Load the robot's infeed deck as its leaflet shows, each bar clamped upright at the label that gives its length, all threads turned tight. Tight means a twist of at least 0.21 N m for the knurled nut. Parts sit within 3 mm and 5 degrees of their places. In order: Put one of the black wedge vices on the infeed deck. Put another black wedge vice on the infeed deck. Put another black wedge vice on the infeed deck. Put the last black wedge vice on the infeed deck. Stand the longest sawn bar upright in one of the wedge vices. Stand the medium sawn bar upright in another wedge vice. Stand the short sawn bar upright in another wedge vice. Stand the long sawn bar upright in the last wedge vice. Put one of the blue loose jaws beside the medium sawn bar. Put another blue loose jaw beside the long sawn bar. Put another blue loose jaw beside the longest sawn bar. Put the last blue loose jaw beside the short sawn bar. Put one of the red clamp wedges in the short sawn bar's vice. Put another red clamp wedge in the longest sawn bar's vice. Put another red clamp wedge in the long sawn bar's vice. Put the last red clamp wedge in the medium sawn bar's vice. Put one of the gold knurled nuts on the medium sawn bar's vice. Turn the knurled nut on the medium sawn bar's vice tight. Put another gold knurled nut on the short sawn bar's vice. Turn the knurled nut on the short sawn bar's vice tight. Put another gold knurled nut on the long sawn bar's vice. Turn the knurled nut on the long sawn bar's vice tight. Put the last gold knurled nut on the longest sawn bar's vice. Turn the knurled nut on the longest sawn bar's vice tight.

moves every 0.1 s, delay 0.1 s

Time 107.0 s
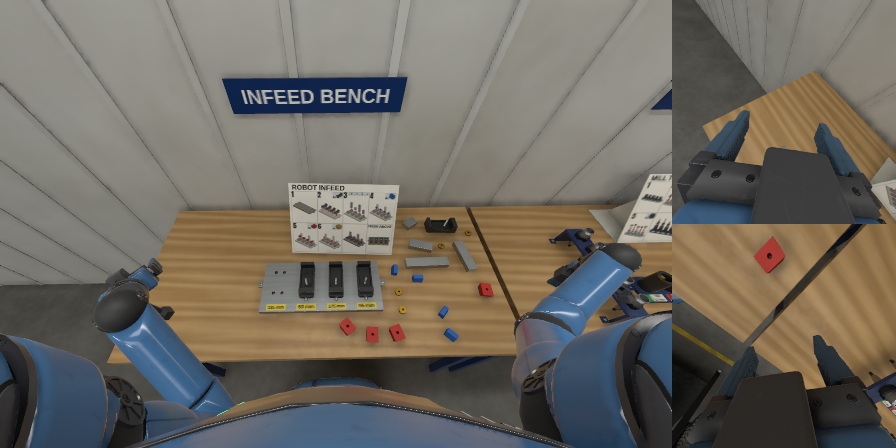C553 R668687325500600500557501582080e602629281 L367646321443560557568495573094e448652239

hold
B500500501
B500497507
B501492519
B501486533
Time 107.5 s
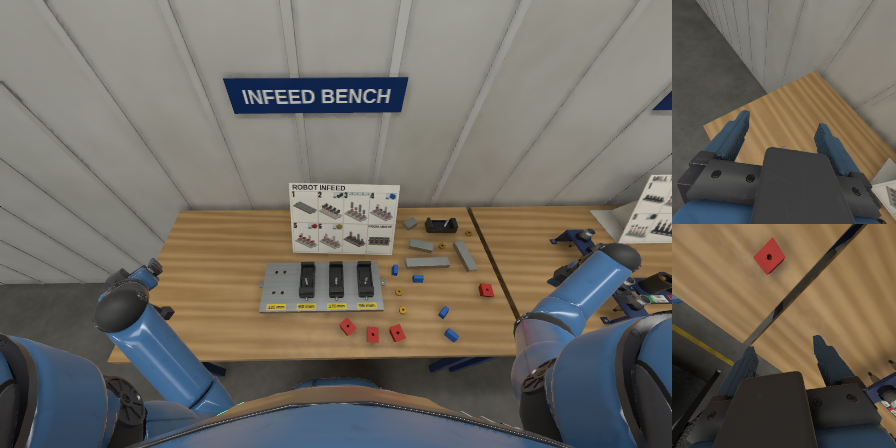C553 R668687325500600500557500582080e602630281 L367646321443560557568495573094e448652239

B501481545
B502476555
B503472563
B503470569
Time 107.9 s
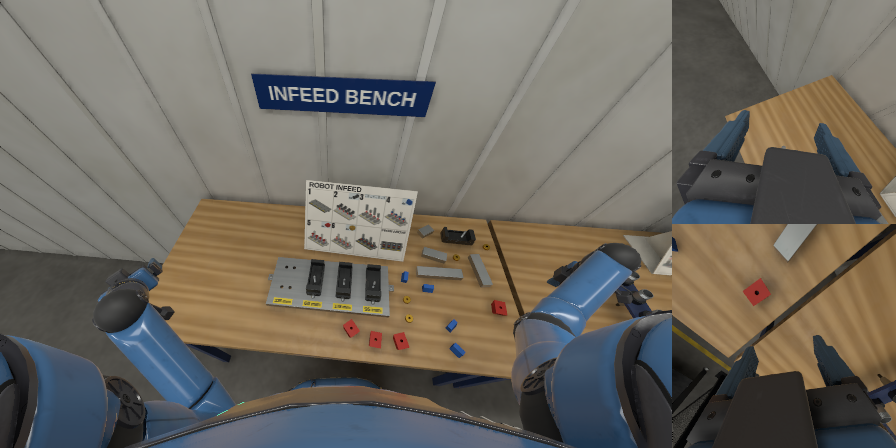C553 R668687326500600500557500583080e602630281 L367646321443560557568495573094e449652239

B503469573
B504469574
B504470572
B503472567
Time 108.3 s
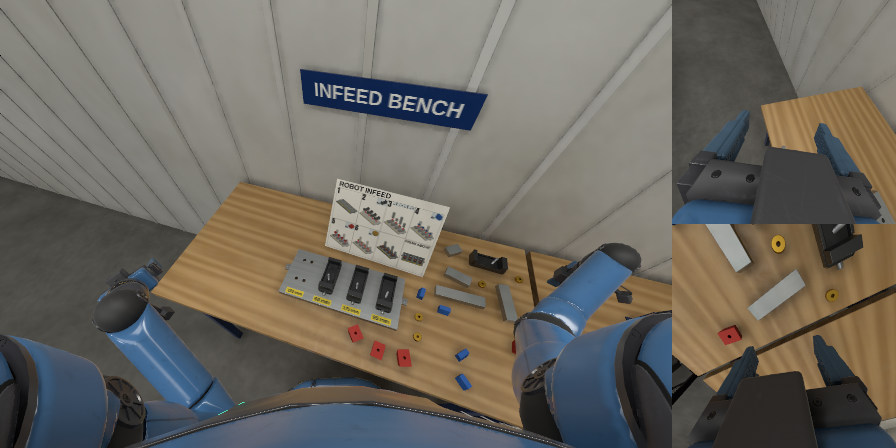C553 R667687326500600500557500583080e601629281 L367646321443560557568495573094e448652240

B502474561
B502478551
B501484539
B501489526
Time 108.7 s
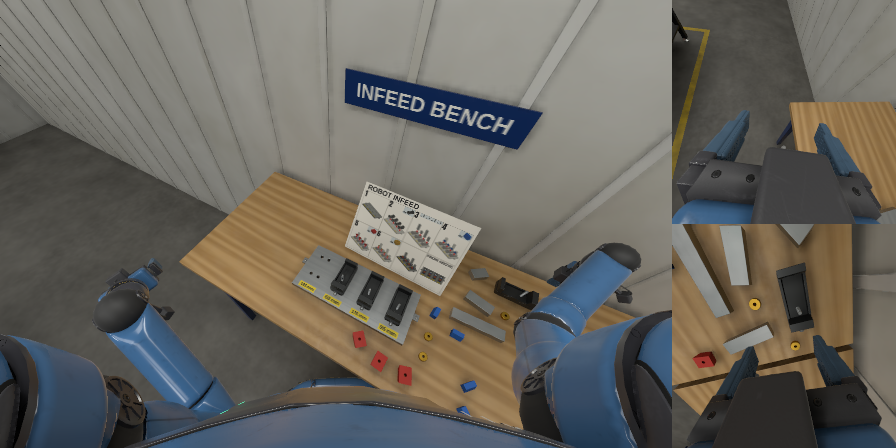C553 R667687325500600500557500583080e601629281 L367646321443560557568495573094e448652239

B500495513
hold
hold
hold
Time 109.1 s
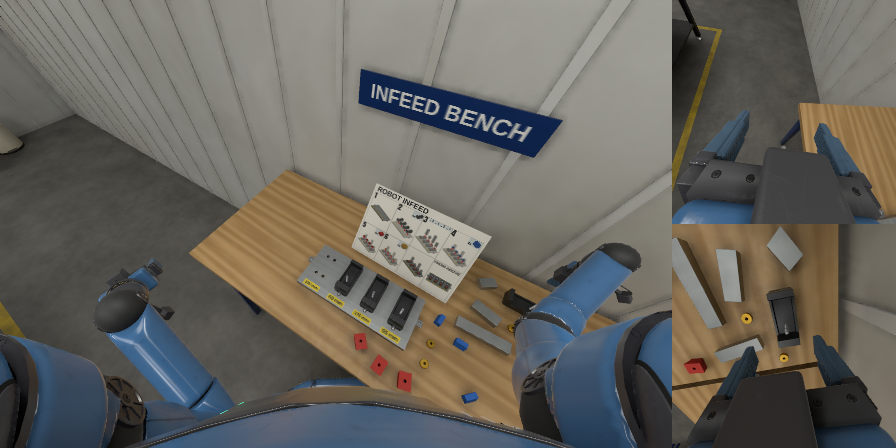C553 R667687325500600499557501582080e601629280 L367646321443560557568495573094e448652239

hold
hold
hold
hold
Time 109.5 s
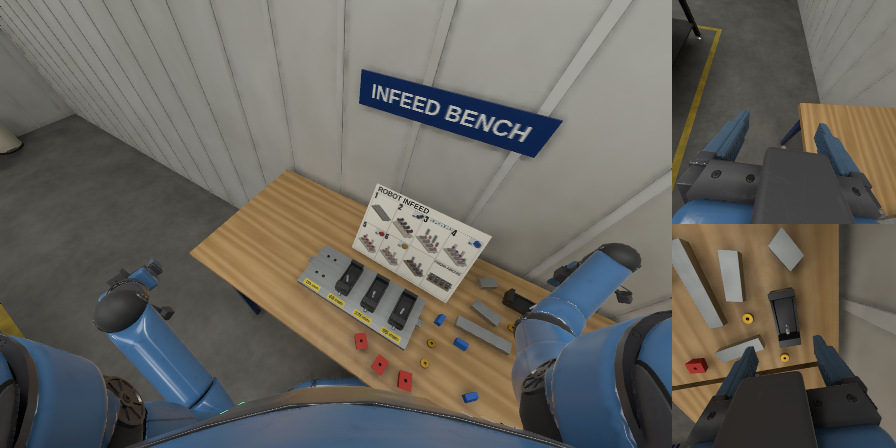C553 R668687326500600500557500582080e602629281 L367646321443560557568495573094e448652239

hold
hold
R500500500 L499501500
R500506500e500506500 L500506500e500506500
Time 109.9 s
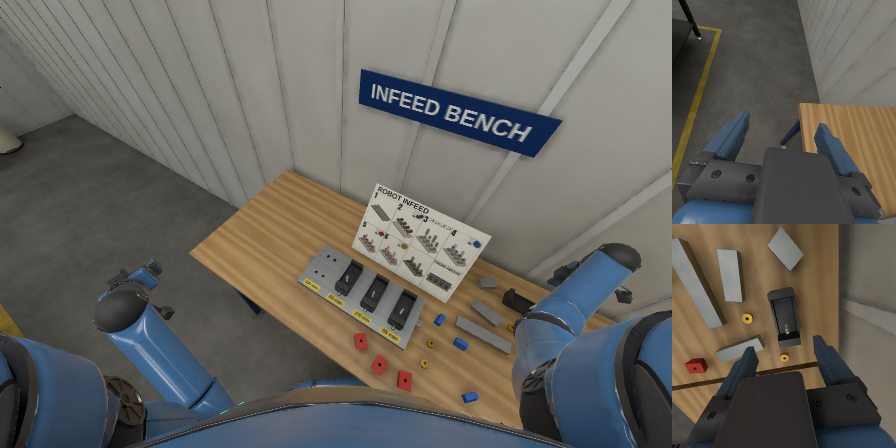C553 R668687325500600500557500582080e602629281 L367646321443560557568495573094e448652239

R500515500e500515500 L501514500e500515500
R500522500e500521500 L501521500e501520499
R500524500e500521500 L500524500e502521498
R500524500e500520500 L499524500e502520498
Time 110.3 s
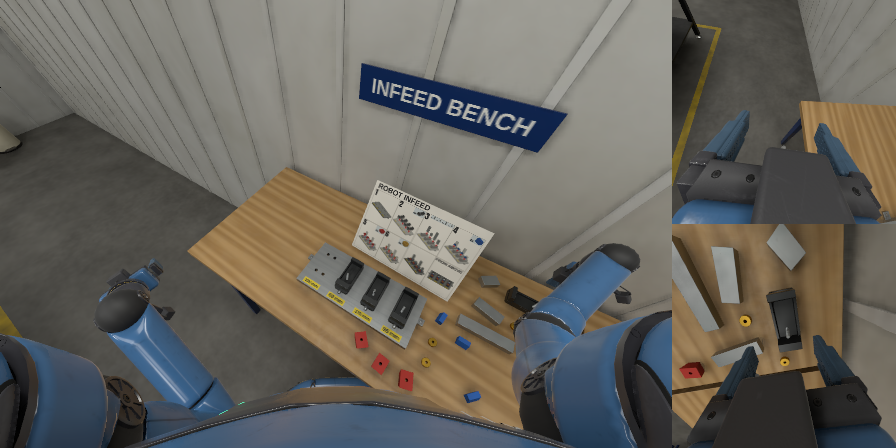C553 R667688326500600500557500582080e601629281 L367646321443560557568495573094e448652239

R500520500e500520500 L499521500e500520500
R500513500e500520500 L500514499e497521503
hold
hold
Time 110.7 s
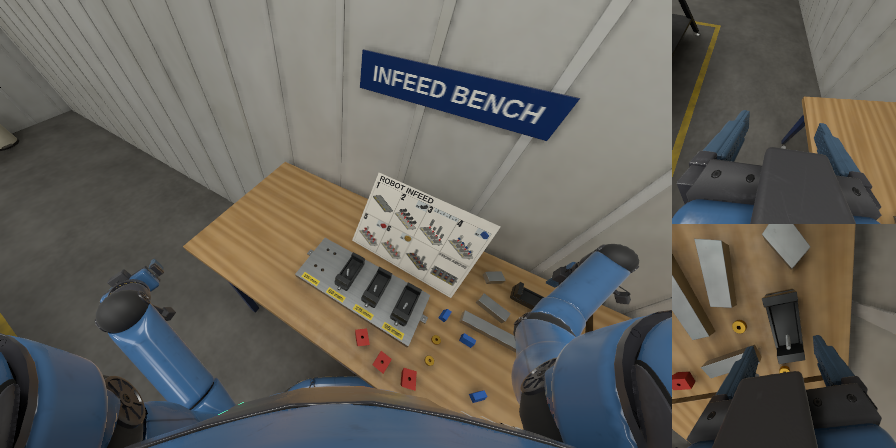C553 R668688326500600500557500582080e602629281 L367646321443560557568495573094e448652239

hold
hold
hold
R500500501
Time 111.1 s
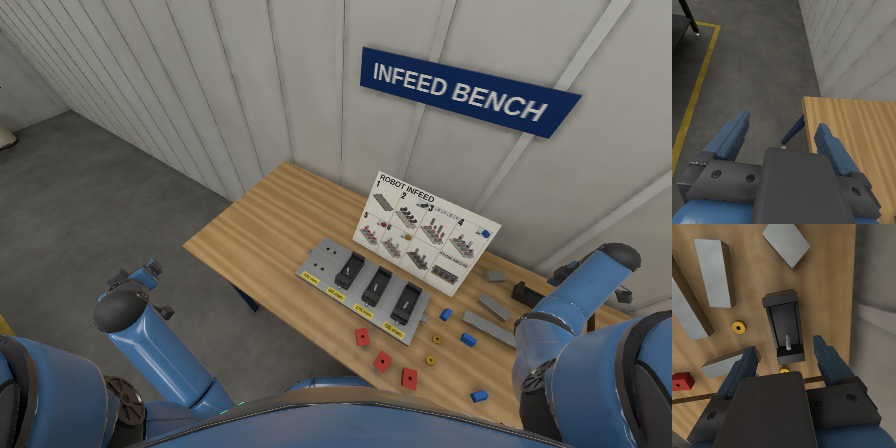C553 R668687326500600500557500582080e602629281 L367646321443560557568495573094e448652239

R500500503
R500500504
R500501503
hold
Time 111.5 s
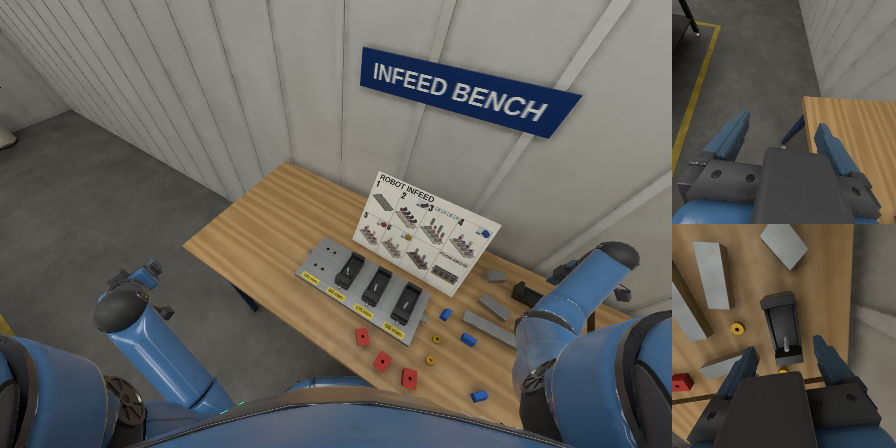C553 R668687327500600500556500583080e602629281 L367646321443560557568495573094e448652239

hold
hold
R500504500500501500500
R500509500
R501516500
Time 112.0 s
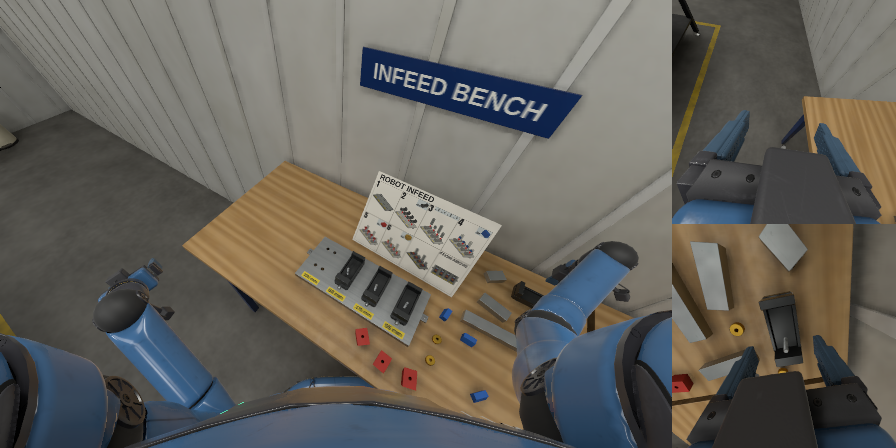C553 R668688327500600500557500582080e602629282 L367646321443560557568495573094e448652239

R501523501
R501527501
R500527500
R500523499
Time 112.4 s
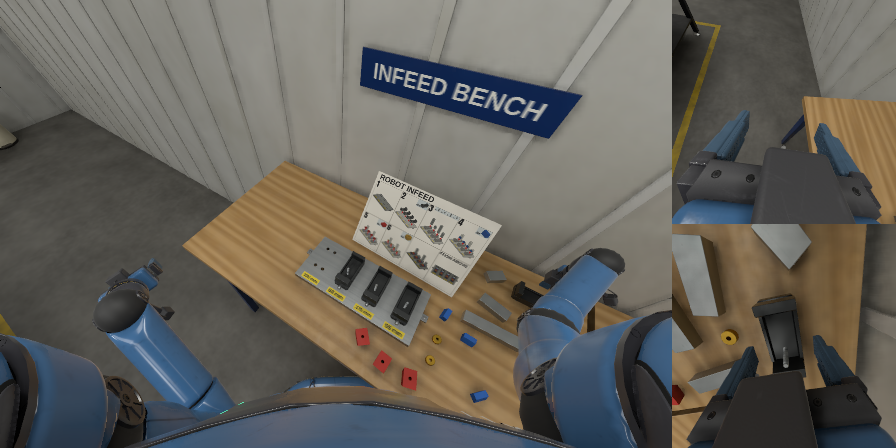C553 R668698327500600500557501582080e603627283 L367646321443560557568495573094e448652239

R500518500
R500511500
R500506500
hold
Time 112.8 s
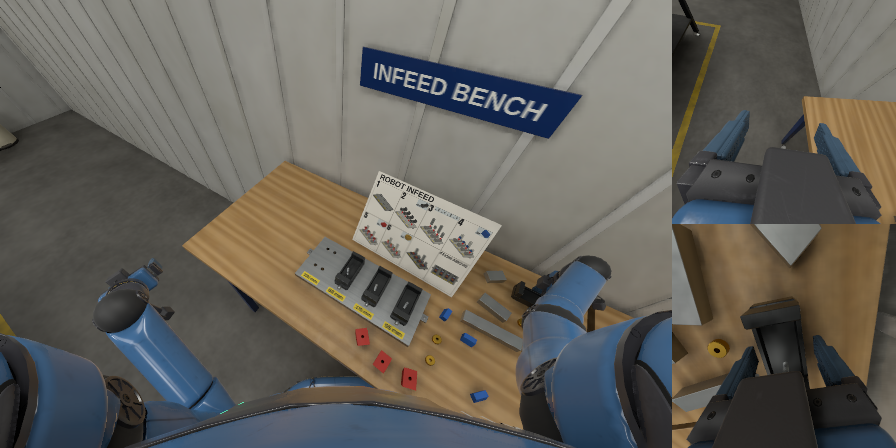C553 R668706327500600500557501582080e605625284 L367646321443560557568495573094e448652239

hold
R500500500500500500460
R500500500500500500460
R500500500500500500460
hold
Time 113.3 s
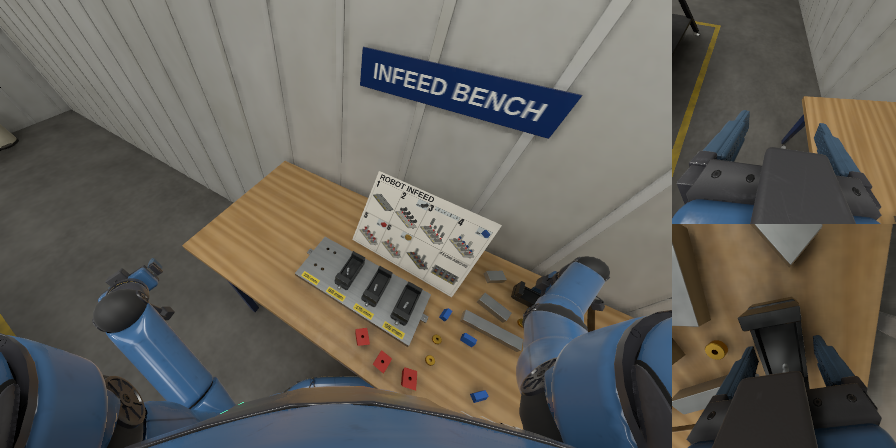C553 R668707327500600500557500582079e605625284 L367646321443560557568495573094e448652239

R500500500500500500460
R500499500501500500460
R500499500501500500490
R500499500500500500490
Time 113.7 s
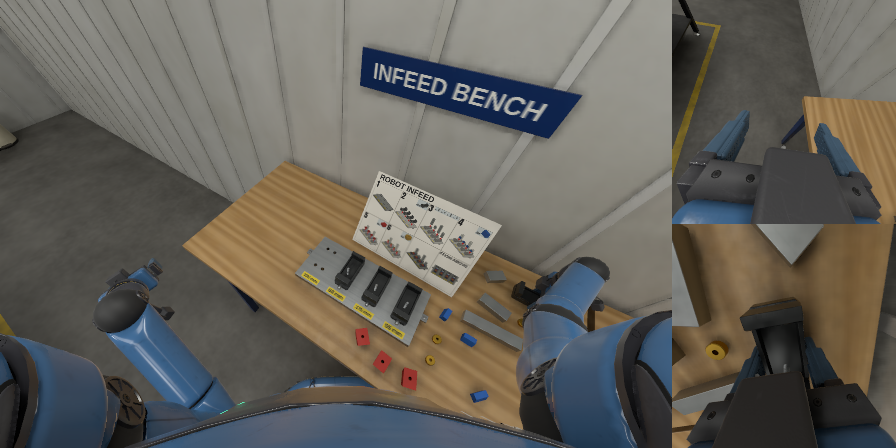C553 R668707327500600500557500582056e605625284 L367646321443560557568495573094e448652239

R500499500500500500490
hold
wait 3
R500498500
R500496500
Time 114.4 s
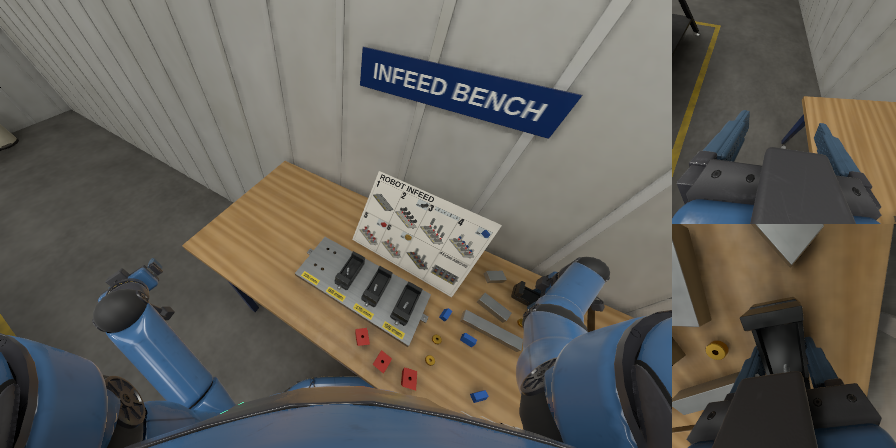C553 R668707327500600500557500582056e605625284 L367646321443560557568495573094e448652239

R500493500
R500487500
R499477500
R498468499
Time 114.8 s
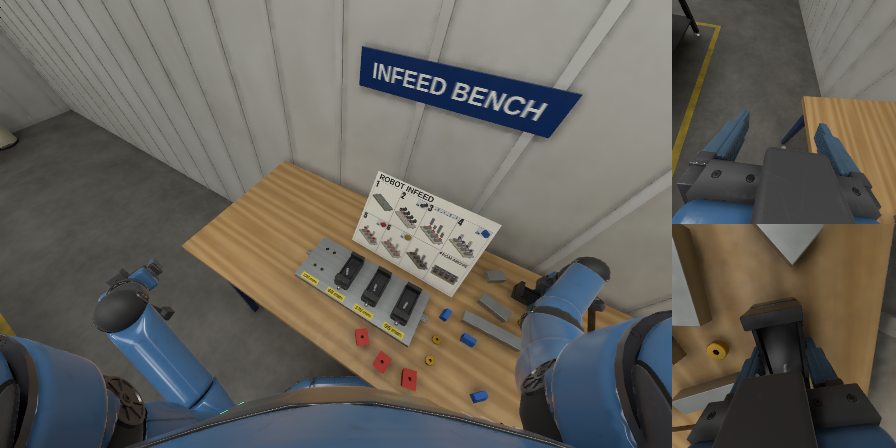C553 R667706326499600499557501582056e603626282 L367645321443560557568495573094e447652239

R491465497501501499500
R483461493501503499500
R474461490500505499500
R467463487500507499500
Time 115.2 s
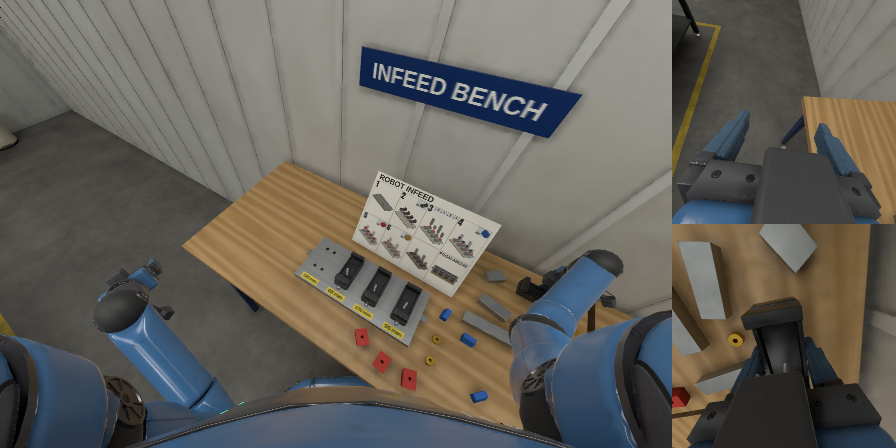C553 R663694325500600500559500581056e598632279 L367645321443560557568495573094e447652239

R459466485501508499500
R455467485503509497500
R453469487506510494500
R451471490509510491500
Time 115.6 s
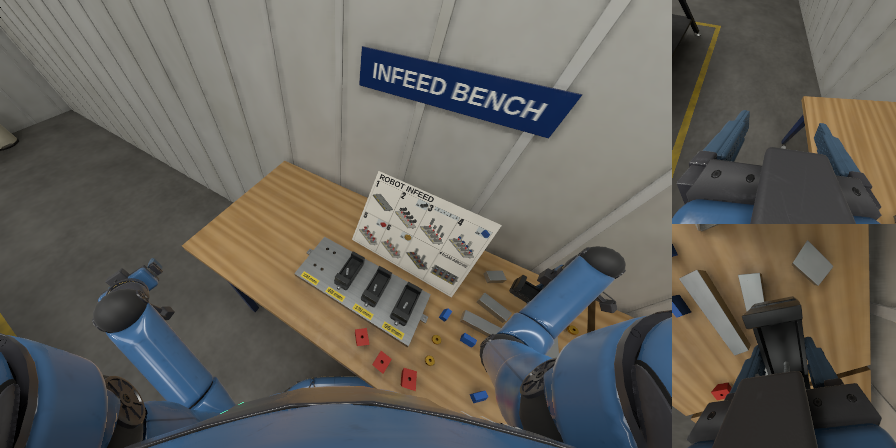C553 R647680319503600502568496573056e583642271 L367646321443560557568495573094e447652239

R449474494510511492500
R448478497510511494500
R446483502509511498500
R445487507509512501500
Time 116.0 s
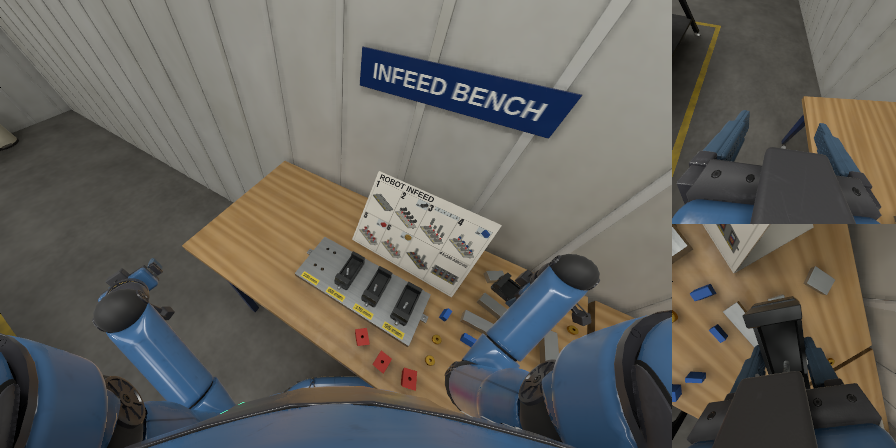C553 R626671317516598514578479559056e565650259 L367646321443560557568495573094e448652239

R445490512508512503500
R445493515506512505500
R445495518506512506500
R446496520506512507500
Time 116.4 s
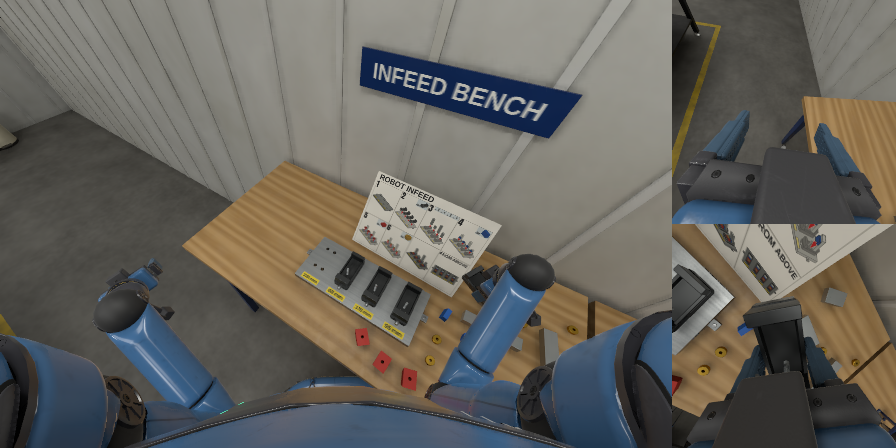C553 R602668321515596522589477540056e554652251 L367646321443560557568495573094e448652239

R447495522505512508500
R447495524503512509500
R447495525503512509500
R447494525503512508500
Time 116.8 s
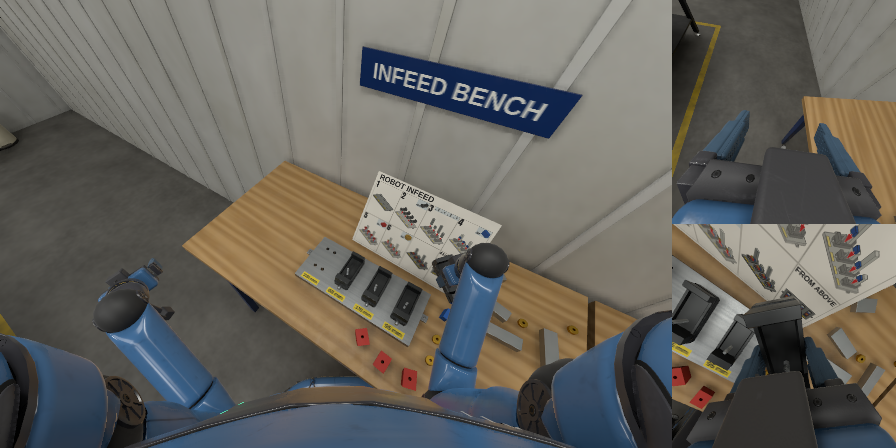C553 R580668331509596525597486521056e553652250 L367646321443560557568495573094e448652239

R448491526503512508500
R449490526503513509500
R449491526502513508500
R448492525500512508500
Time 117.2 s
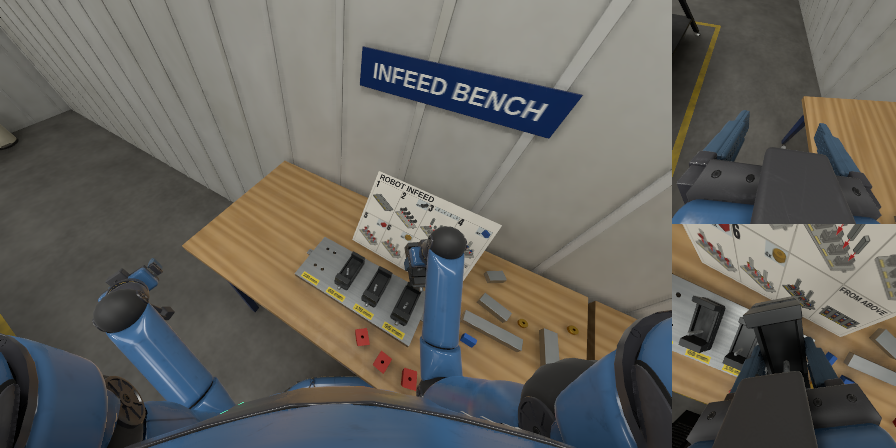C553 R557667342502596527600498501056e552652257 L367646321443560557568495573094e448652239

R448493525499512508500
R448495524497512507500
R448498523495511505500
R448502521494511504500
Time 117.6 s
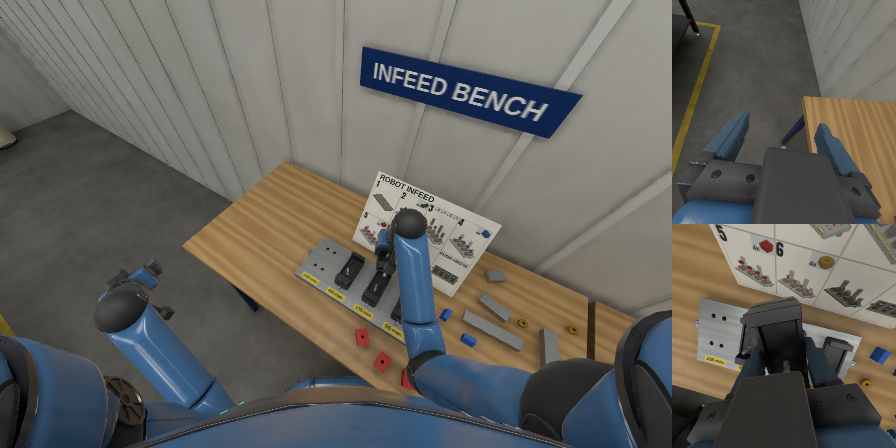C553 R535667353497597524598508482056e548649269 L367646321443560557568495573094e448652239

R449508518491511502500
R451513515488511500500
R452517512488511499500
R454521511489510498500
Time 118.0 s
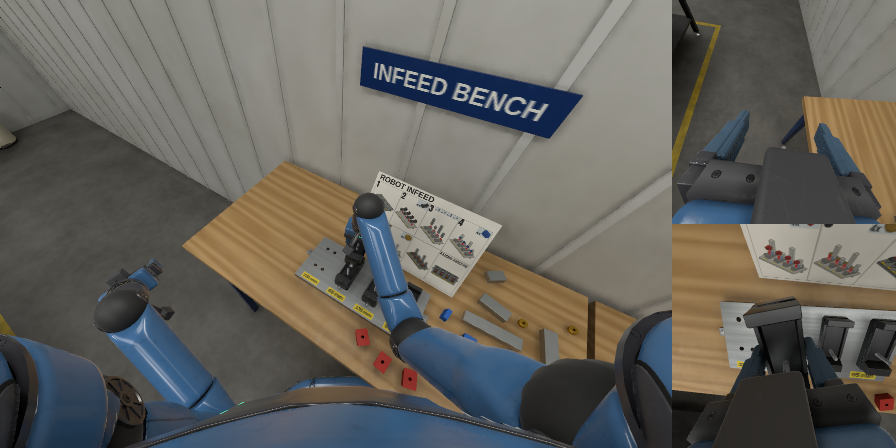C553 R514673361497599510593506464056e539643284 L367646321443560557568495573094e448652239

R456525510493509498500
R459526509498508499500
R466526506501507500500
R474523505501506501500
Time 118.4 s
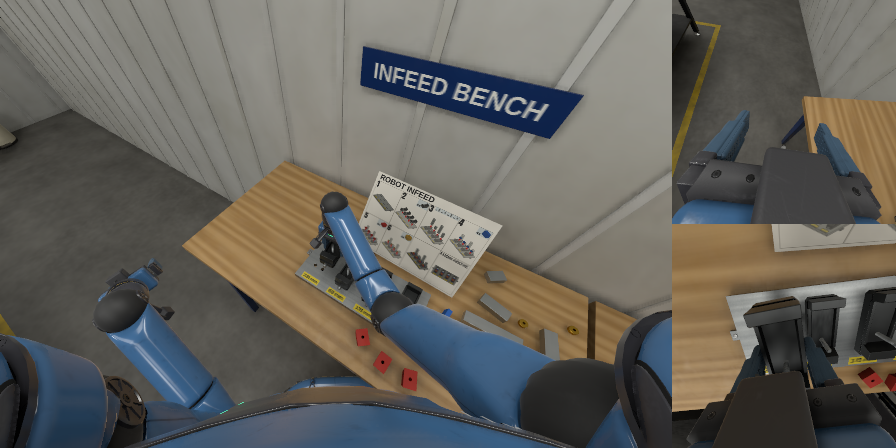C553 R495687365501600499587498451056e529635294 L367646321443560557568495573094e448652238

R484518502
R491513501
R497506500
R499499500
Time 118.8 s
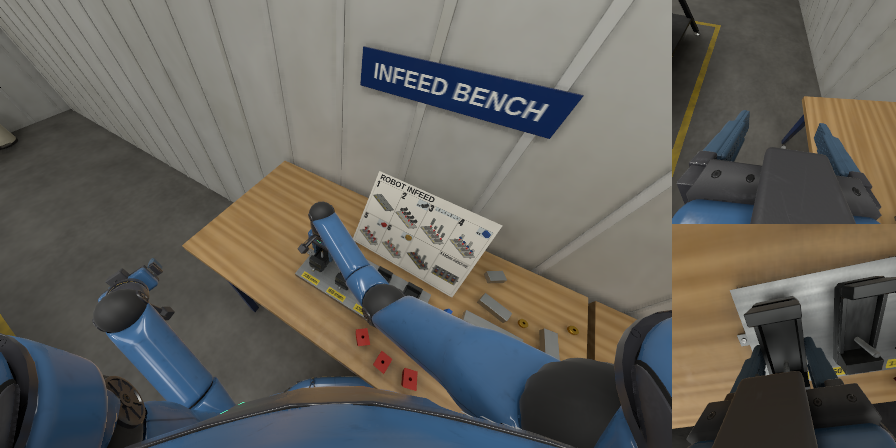C553 R487698367500600499584499446056e525632297 L367646321443560557568495573094e448652239

hold
R499495499
hold
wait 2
R501494500500501500500
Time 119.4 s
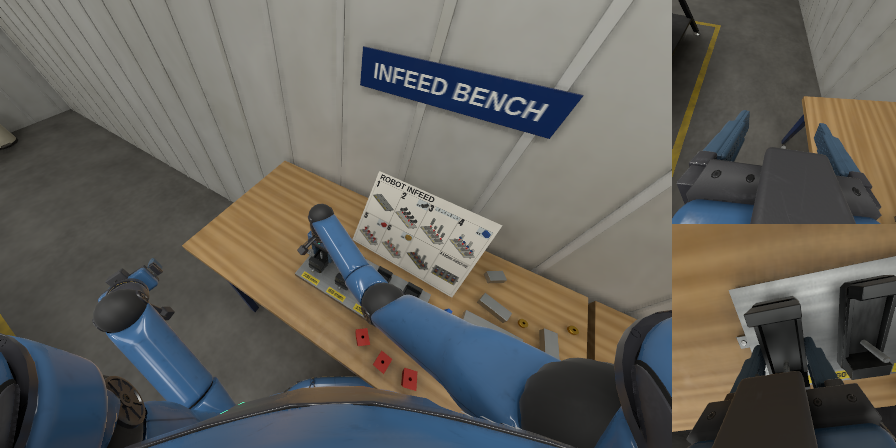C553 R487699367500600499584500446056e524632297 L367646321443560557568495573094e448652239

R502493500
R502494499
R501497498501500500500
R500499499
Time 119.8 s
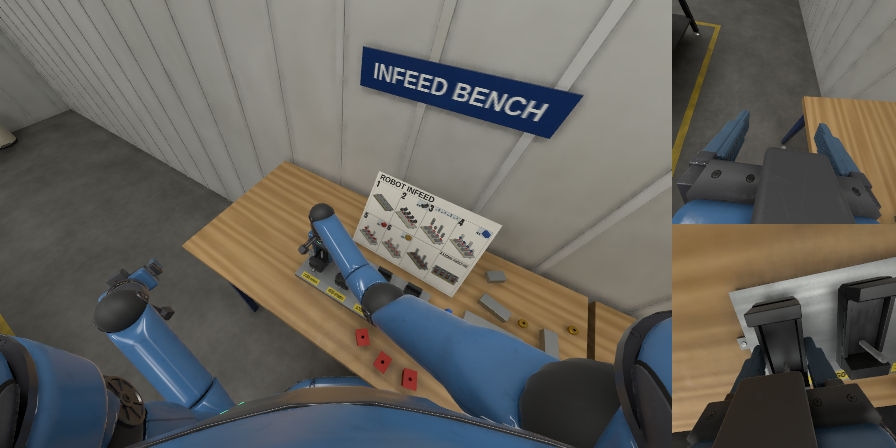C553 R487699367500600499584500446056e524632297 L367646321443560557568495573094e448652239

R500500499
R500500499
R500500499
R500499499
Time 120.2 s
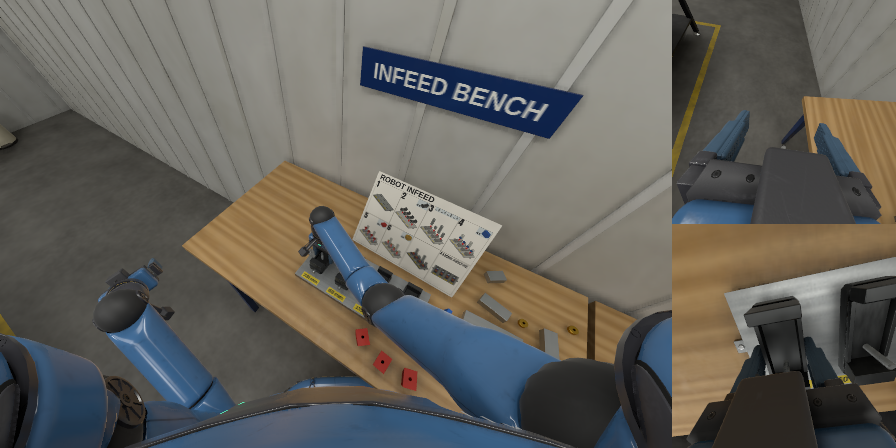C553 R487702367500600500584500446056e525632297 L367646321443560557568495573094e448652239

R499499499
R500499499
R500499499
hold
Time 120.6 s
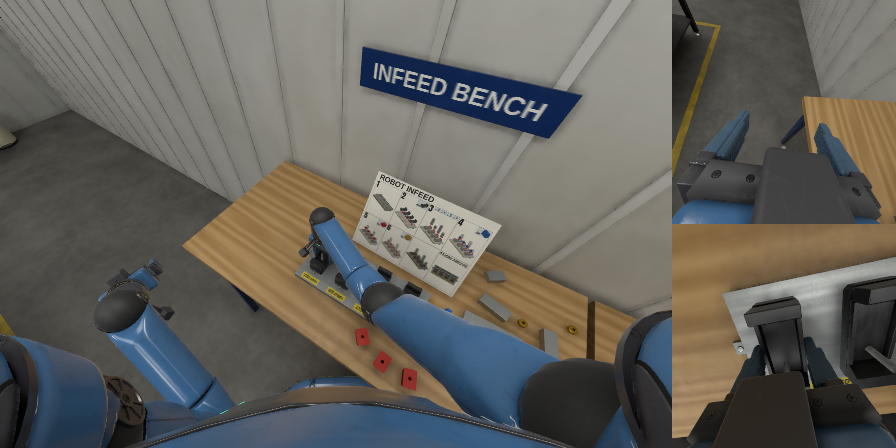C553 R487703368500600500584500446056e524631298 L367646321443560557568495573094e448652239

hold
R500495500
hold
hold
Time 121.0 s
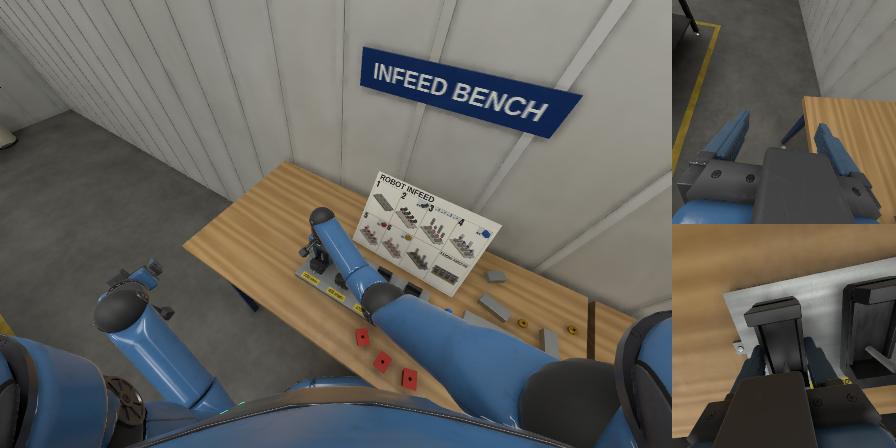C553 R487703367500600500584500446056e524632297 L367646321443560557568495573094e448652239

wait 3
R499500499500500500511
hold
hold
R500500499
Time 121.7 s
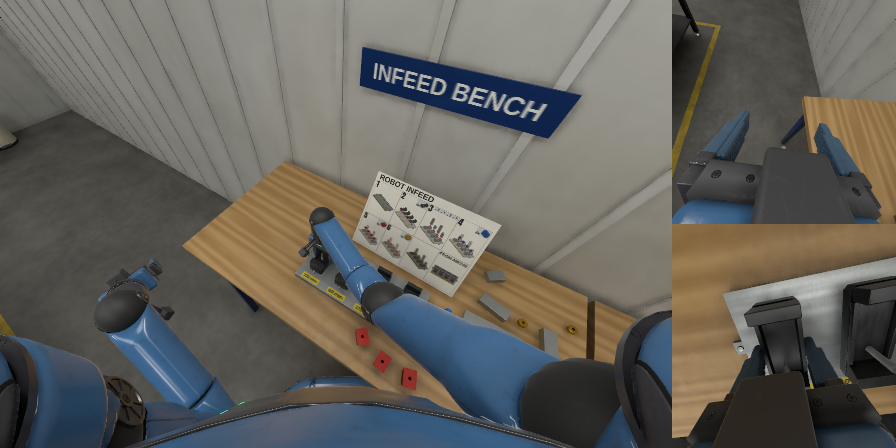C553 R487703368500600500584500446064e524631298 L367646321443560557568495573094e448652239

hold
hold
hold
hold
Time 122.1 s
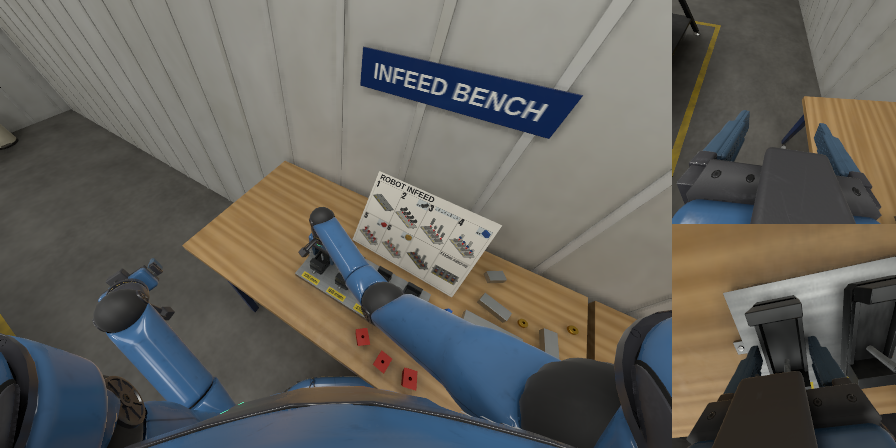C553 R487703368500600500584500446067e524631298 L367646321443560557568495573094e448652239

hold
R500496500
R500491500
R500480500
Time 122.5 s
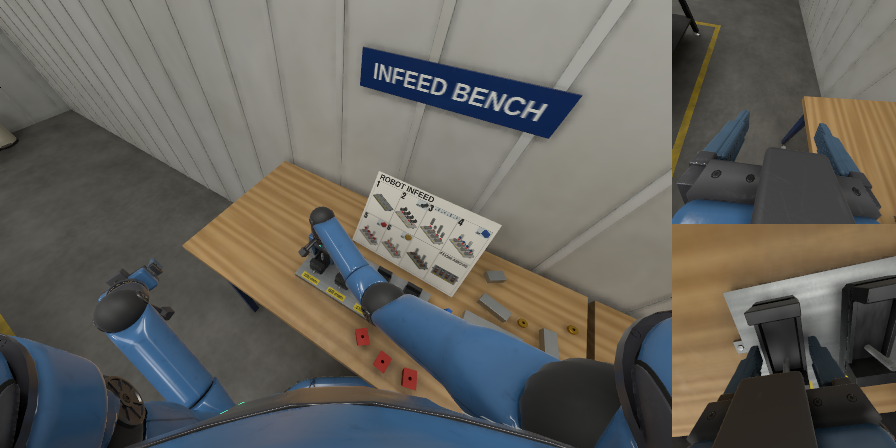C553 R487702368500600500584500446067e524631298 L367646321443560557568495573094e448652239

R503470498
R511464495500497498500
R522465491501493497495
R536468485501489495500
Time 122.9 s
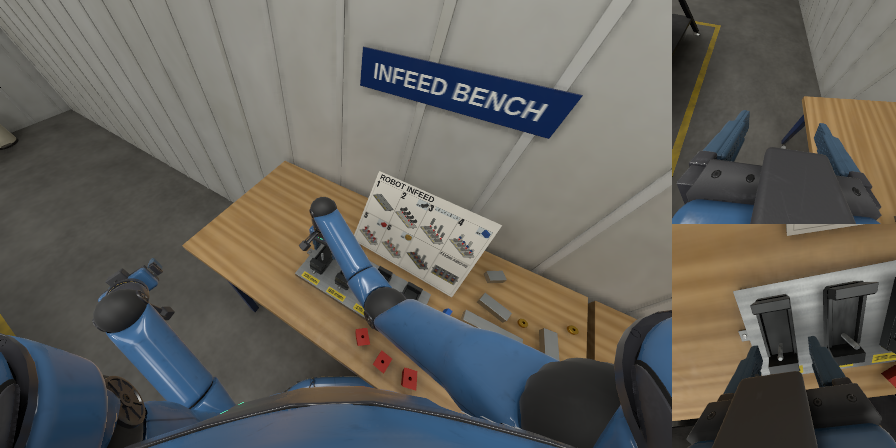C553 R490688366502600501586499449067e526634296 L367646321443560557568495573094e448652239

R549473480502484493500
R556479478506480491500
R560485477509478490500
R561491475507476488500
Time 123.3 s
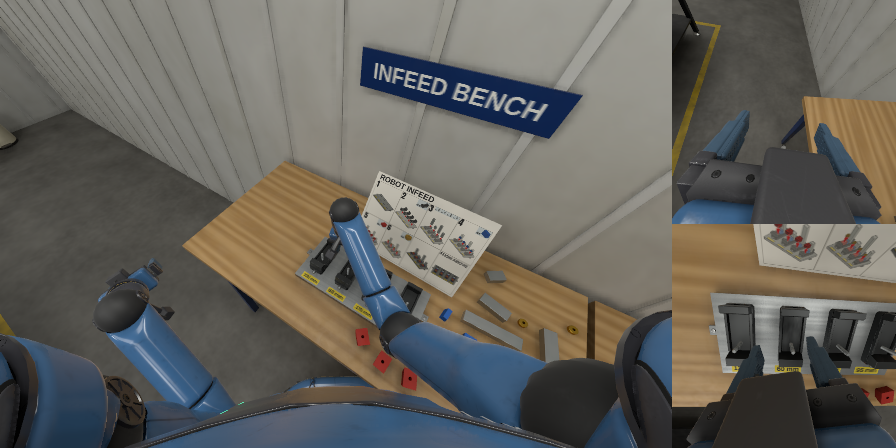C553 R511677358510599510596493472062e535642285 L367646321443560557568495573094e448652239

R562496475502475485500
R563500475497475482500
R563503474493475480500
R564503473489476479500
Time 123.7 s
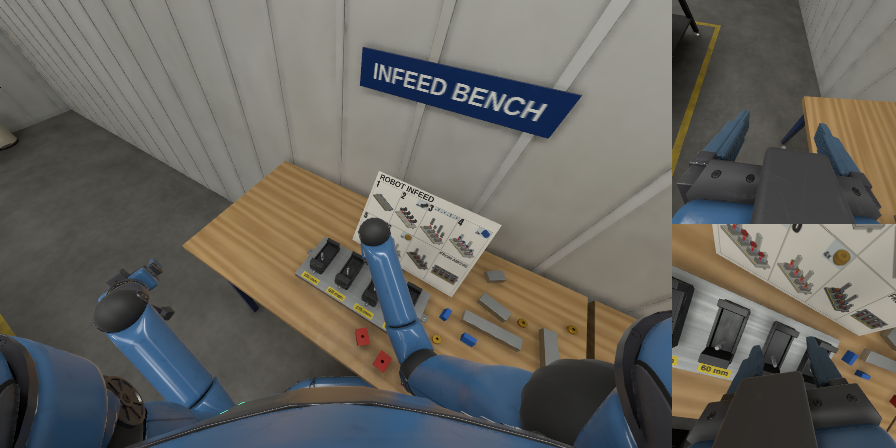C553 R538676347526595518596472508062e545650268 L367646321443560557568495573094e448652239

R564503472486477480500
R563503471482479481500
R563503471478481482500
R562505470475483485500
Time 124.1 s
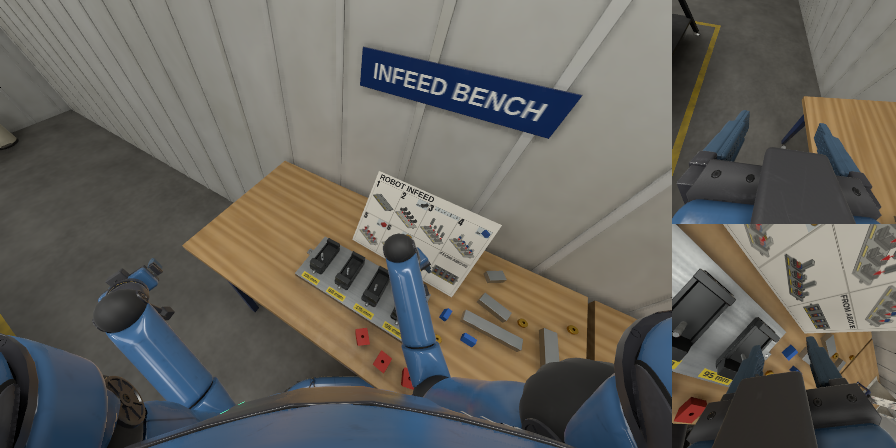C553 R566677335547588510576454547062e550652256 L367646321443560557568495573094e448652239

R561508470472486488500
R559513469470490492500
R557518469470493496500
R555523471472494499500
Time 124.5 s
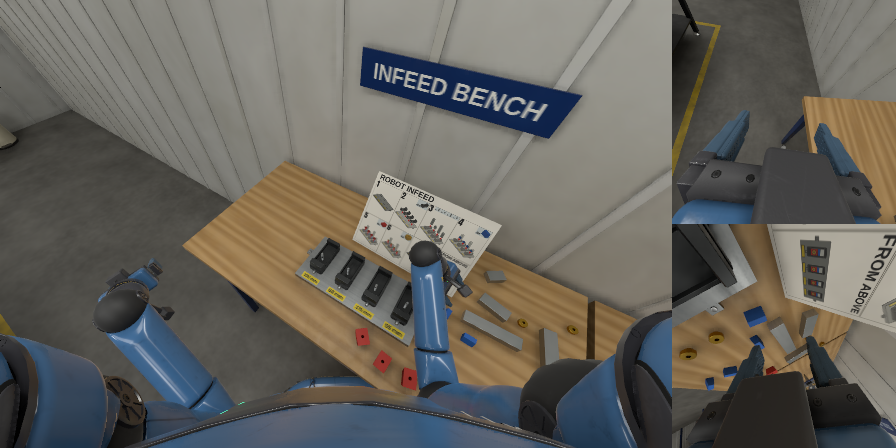C553 R592682322559579485558471576062e552652253 L367646321443560557568495573094e448652239

R551526473475495501500
R541525477482496501500
R530522483489497500500
R518515490494498500500
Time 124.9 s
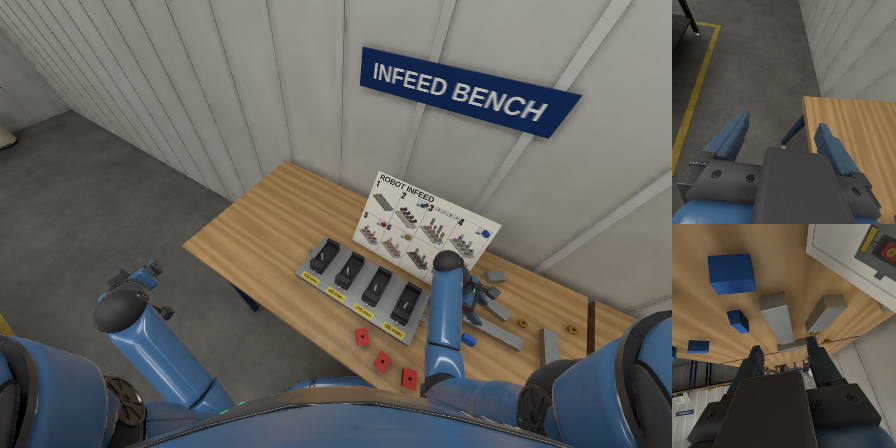C553 R611692311560572464553498585062e554652255 L367646321443560557568495573094e448652239

R509507495
R503503498
R501502499
hold
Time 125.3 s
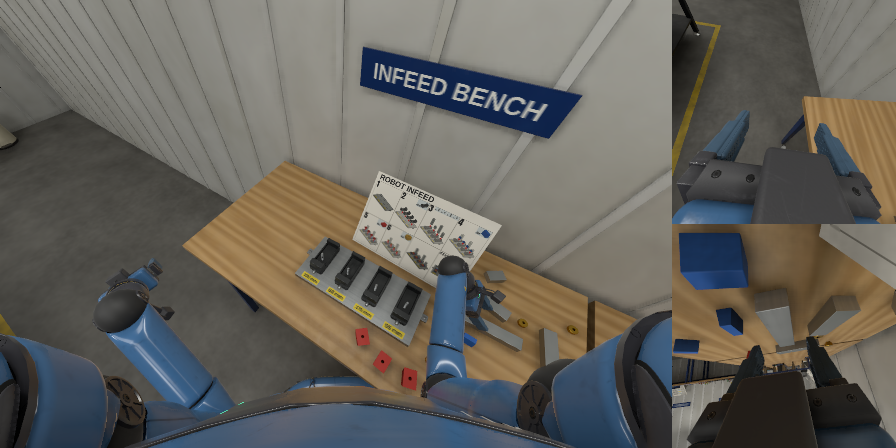C553 R615696309560571463552501585062e555652256 L367646321443560557568495573094e448652239

hold
hold
R503503498
R506507495
R510512491501500500500
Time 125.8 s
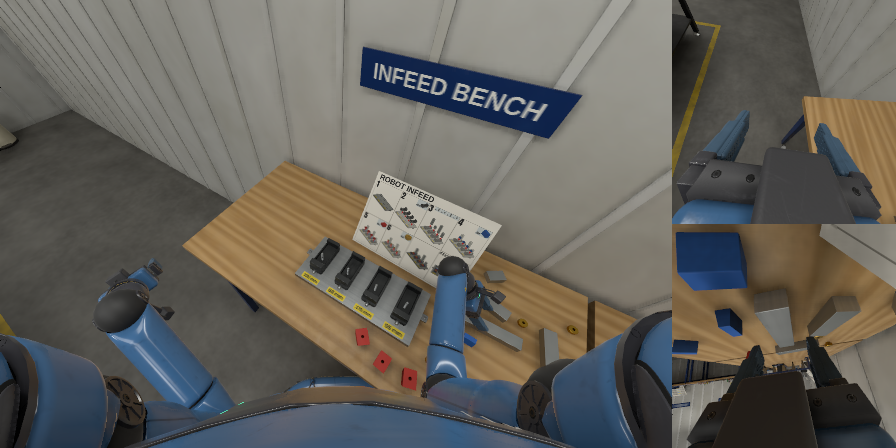C553 R616696309560571463552501585062e555652255 L367646321443560557568495573094e448652239

R514516489
R514516490
R512514492
R508509495
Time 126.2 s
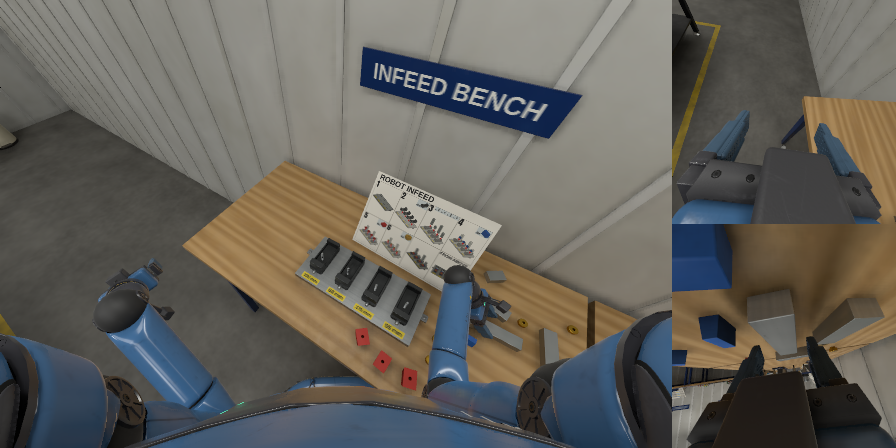C553 R621703305560571463552500585062e555652254 L367646321443560557568495573094e448652239

R504505497
R502502499
hold
hold
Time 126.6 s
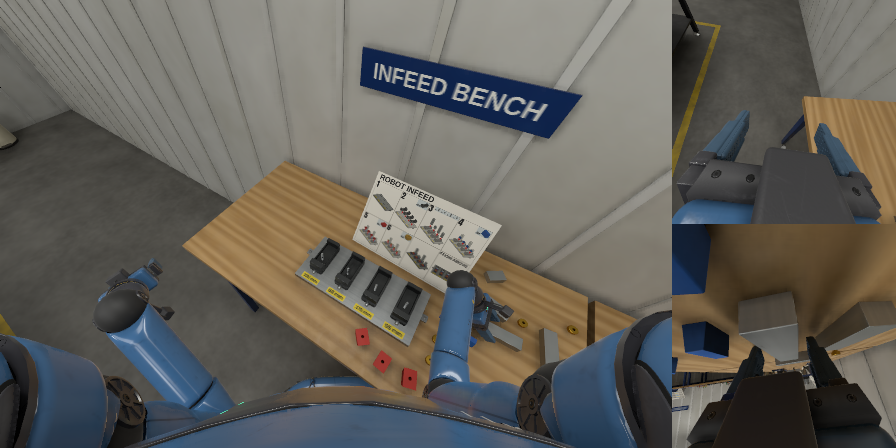C553 R624706303560571463552500585062e555652253 L367646321443560557568495573094e448652239

R500499500500500500460
R500499500500500500460
R500500500500500500460
R500500500500500500460
R500500500500500500462
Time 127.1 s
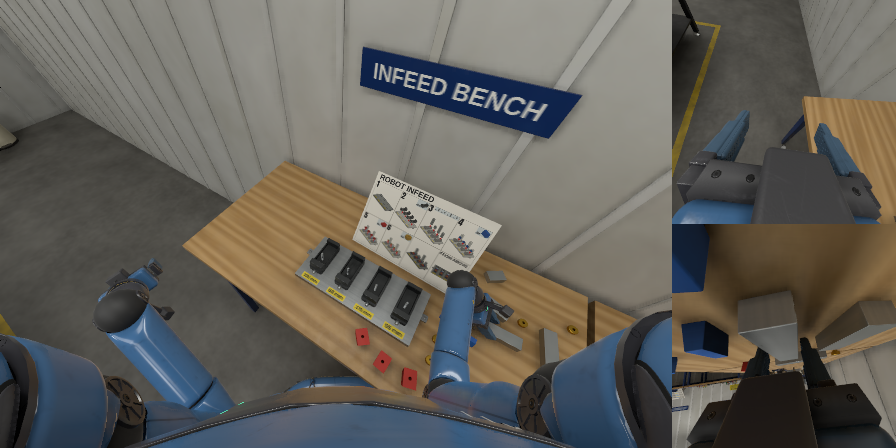C553 R624705303560571463552500585038e555652253 L367646321443560557568495573094e448652239

hold
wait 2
R500496500
R499491500
R498478501501501499500
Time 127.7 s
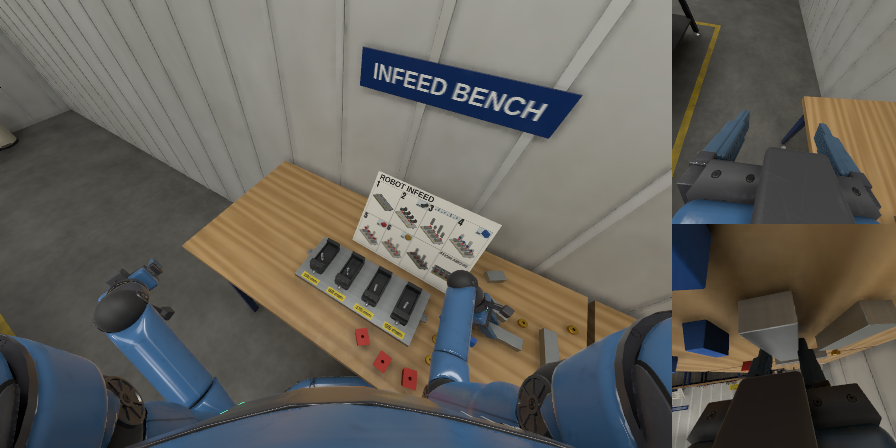C553 R623705303560571463552500585038e555652253 L367646321443560557568495573094e448652239

R494466503503501498500
R482457508511504494500
R471453513521508491500
R463455516528511490500
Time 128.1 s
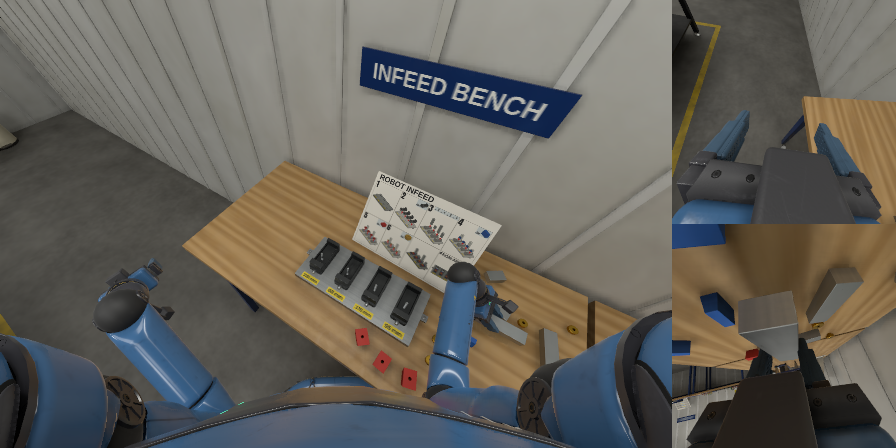C553 R618690306563572470556486582038e553652250 L367646321443560557568495573094e448652239

R458460518532512491500
R456467520534513493500
R456473520535513496500
R456477520535513499500
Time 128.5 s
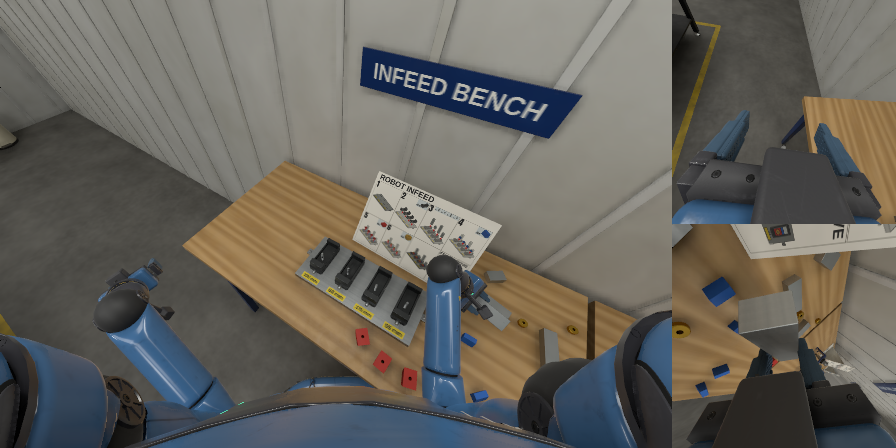C553 R600673314568573493565445553038e551652242 L367646321443560557568495573094e448652239

R456480520535513503500
R454483521535513506500
R453486521535513509500
R451488521534513512500
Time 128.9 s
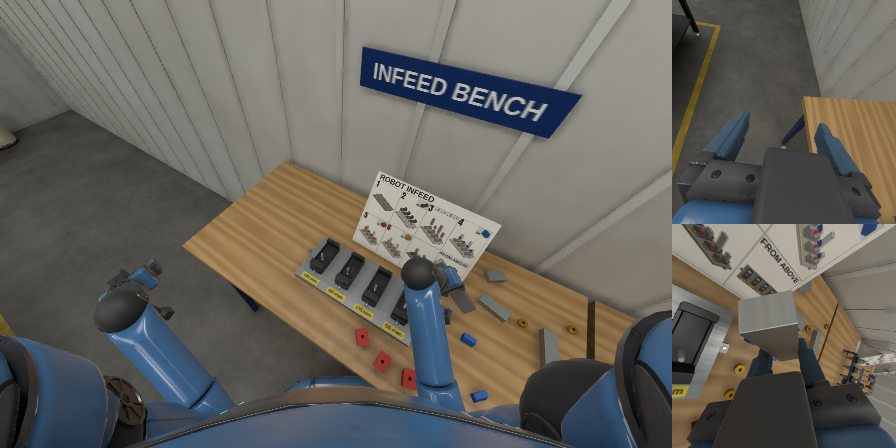C553 R580665323565574519574433506038e553652238 L367646321443560557568495573094e448652239

R449491521532513515500
R446495523531512518500
R444500524529512520500
R443509523526511521500
